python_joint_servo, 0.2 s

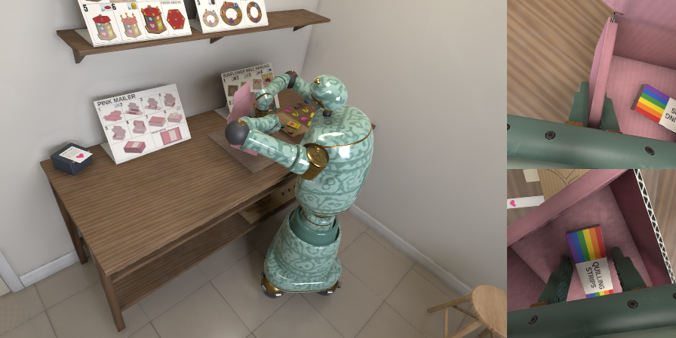R joints 113 28 -92 115 -115 107 -21, 433 -75 930, -1 0 -100, -96 28 1, 52. L joints 125 25 -106 135 -143 100 -97, 448 76 934, 55 0 -84, 0 -100 1, 9. Torso joints 217. Base. Camera 34 1234 1819, 22 -74 -64, -91 -39 13
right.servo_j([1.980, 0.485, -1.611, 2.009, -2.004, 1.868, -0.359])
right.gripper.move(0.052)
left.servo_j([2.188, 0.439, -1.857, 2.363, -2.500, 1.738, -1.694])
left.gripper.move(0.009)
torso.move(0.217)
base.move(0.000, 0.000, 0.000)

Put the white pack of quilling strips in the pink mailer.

right.servo_j([2.037, 0.485, -1.582, 1.998, -1.961, 1.910, -0.385])
left.servo_j([2.188, 0.442, -1.855, 2.367, -2.502, 1.737, -1.691])
left.gripper.move(0.000)
